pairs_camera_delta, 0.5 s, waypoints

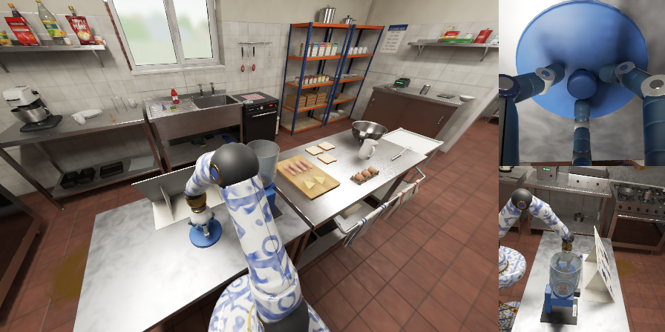R -200 282 749, -1 79 61, 100 5 -5, 40, tips 0 -28 147, 24 14 146, -24 14 146. Base. Camera 714, 0 -79 -61

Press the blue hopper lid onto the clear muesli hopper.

position x=+0 y=+3 z=+1 rotation rx=+0.1 ry=-0.1 rz=+0.0 grip=-11 thumb thumb_x=+0 thumb_y=+7 thumb_z=+0 index index_x=-7 index_y=-4 index_z=+0 middle middle_x=+7 middle_y=-4 middle_z=+0
